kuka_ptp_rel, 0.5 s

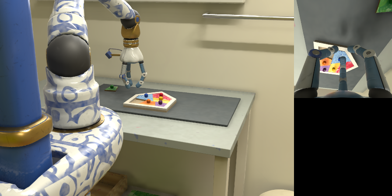R joints -34 46 -38 93 33 53 1, 560 70 851, -1 -1 -100, 96 -29 -1, 28, tips 0 -22 147, 19 11 147, -19 11 147. Torso joints 500. Base. Camera -668 -524 1240, 87 38 -31, 39 -92 -1

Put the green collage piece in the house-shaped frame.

PTP_REL {A1 -1.76, A2 14.24, A3 -0.59, A4 -27.95, A5 2.98, A6 13.52, A7 30.09}
GRIP(29.1)
